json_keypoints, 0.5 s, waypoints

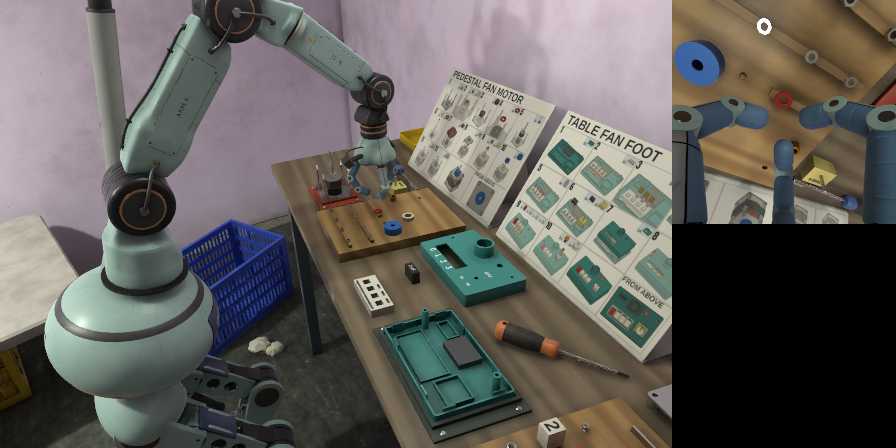R 463 91 78, -2 -1 -100, 2 100 -1, 29, tips 0 -22 132, 19 11 133, -20 11 133. Base. Camera 111 -935 633, 20 84 -50, 95 -29 -9
{"arm": {"points": [465.7, 91.7, 197.7, 462.9, 66.1, 78.0, 464.1, 114.9, 77.5], "thumb": [0.0, -22.5, 132.5], "index": [19.3, 11.1, 132.5], "middle": [-19.6, 11.0, 133.0]}, "base": [0.0, 0.0, 0.000]}

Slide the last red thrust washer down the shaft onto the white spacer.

{"arm": {"points": [466.0, 91.8, 152.6, 463.4, 67.0, 32.7, 464.6, 115.9, 32.6], "thumb": [0.0, -22.1, 132.6], "index": [18.7, 11.2, 132.9], "middle": [-19.8, 11.0, 132.9]}}
